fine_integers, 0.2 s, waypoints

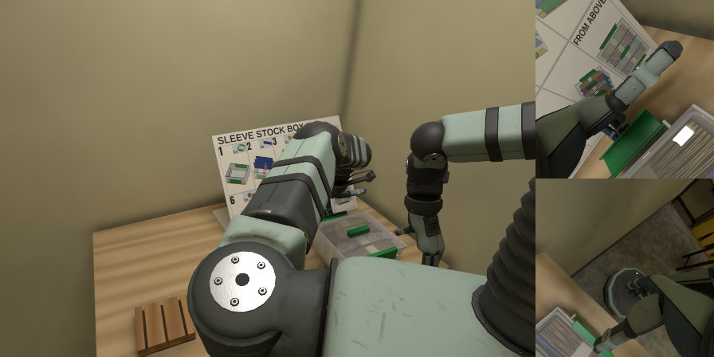R 444 -36 123, 34 24 -91, -72 -55 -42, 81, tips 13 -10 103, 18 89 104, 3 90 105, -11 89 103. L 635 134 36, -29 -23 -93, -73 -57 37, 19, tips 102 -1 26, 17 -31 93, 4 -33 92, -9 -35 93. Base. Camera -138 148 584, 85 19 -49, 24 -97 3
44428,-3576,12317,-24619,12216,-2853,8060,1291,-1028,10333,1791,8900,10403,307,8976,10513,-1063,8941,10268,63518,13400,3587,25037,-12252,-2259,1872,10234,-75,2614,1653,-3128,9341,432,-3286,9202,-926,-3507,9332,0,0,0

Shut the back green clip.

44417,-3578,12322,-24615,12216,-2844,8060,1272,-1039,10327,1800,8858,10430,313,8997,10510,-1071,8961,10263,63471,13359,4999,25044,-12237,-2269,1878,10230,-56,2598,1661,-3186,9346,432,-3285,9212,-925,-3499,9329,5,-2,0
